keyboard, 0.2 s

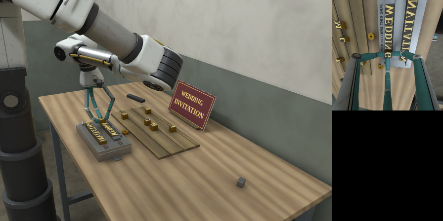R -235 463 971, 14 99 9, -99 14 -6, 17, tips 0 -17 199, 16 10 199, -7 5 196. Base. Camera 529, 1 40 92, 100 -3 0

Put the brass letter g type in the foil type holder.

> a1 f2 s1 x15
